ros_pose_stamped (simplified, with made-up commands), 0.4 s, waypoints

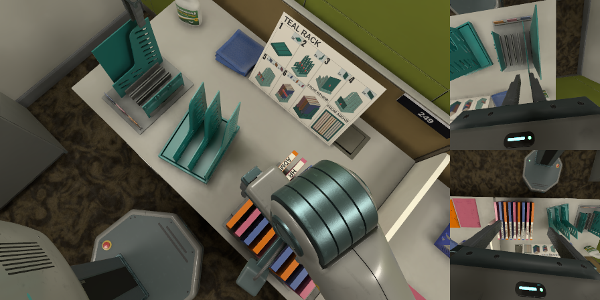R 490 -179 608, 0 0 -100, 0 100 0, 128. L 615 540 319, 0 1 -100, -14 99 1, 24. Camera 413 -141 1139, 17 21 -96, 77 -63 0
right_pose: {position: {x: 0.4901, y: -0.1786, z: 0.6081}, orientation: {x: 0.000, y: -1.000, z: 0.001, w: 0.001}}
right_gripper: {position: 0.1280}
left_pose: {position: {x: 0.6149, y: 0.5403, z: 0.3189}, orientation: {x: 0.070, y: -0.998, z: -0.003, w: 0.001}}
left_gripper: {position: 0.0243}

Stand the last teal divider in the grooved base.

right_pose: {position: {x: 0.4904, y: -0.1791, z: 0.6080}, orientation: {x: 0.000, y: -1.000, z: 0.000, w: 0.001}}
left_pose: {position: {x: 0.6149, y: 0.5558, z: 0.3012}, orientation: {x: 0.067, y: -0.998, z: -0.006, w: -0.001}}
